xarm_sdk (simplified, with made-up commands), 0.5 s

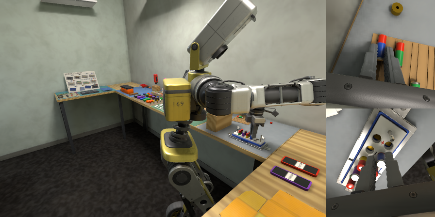R 359 33 56, 1 0 -100, -21 -98 0, 16. L 553 379 22, 46 -54 -71, -76 -65 0, 12. Base. Camera -160 -718 498, 4 94 -33, 100 -6 -4
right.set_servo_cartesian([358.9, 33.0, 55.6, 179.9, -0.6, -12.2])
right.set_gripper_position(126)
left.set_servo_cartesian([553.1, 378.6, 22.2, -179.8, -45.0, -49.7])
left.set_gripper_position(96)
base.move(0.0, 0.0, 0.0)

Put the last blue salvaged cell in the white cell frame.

right.set_servo_cartesian([345.9, 18.2, 104.0, 180.0, -0.6, -12.2])
left.set_servo_cartesian([540.2, 349.6, 62.9, -183.3, -37.5, -44.8])
left.set_gripper_position(0)
base.move(-0.2, 0.0, 0.0)
